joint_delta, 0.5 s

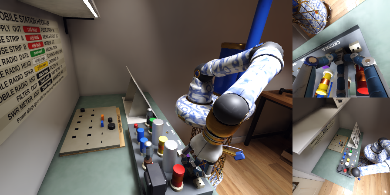R joints -83 63 -63 85 44 70 2, 434 333 91, 3 -23 -97, 97 25 -3, 19, tips 0 -19 146, 14 8 144, -16 8 146. Torso joints 576. Base. Camera 756 566 497, -45 -80 -40, -88 48 3

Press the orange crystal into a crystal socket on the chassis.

R497484492496487515503507t500497501i504502502m498502501 B500500500
